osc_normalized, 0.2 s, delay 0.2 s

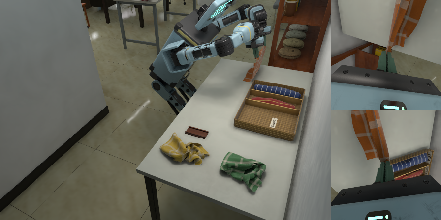R 528 17 990, 27 0 -96, 96 0 27, 2. L 534 221 992, 27 0 -96, -96 1 -27, 2. Base. Camera 811 -1714 1825, -41 69 -60, 88 47 -7

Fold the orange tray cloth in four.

[0.083, -0.002, -0.083, -0.001, 0.039, 0.000, 0.91, 0.085, 0.003, -0.087, -0.010, 0.053, 0.000, 0.90, 0.000, 0.000, 0.000]
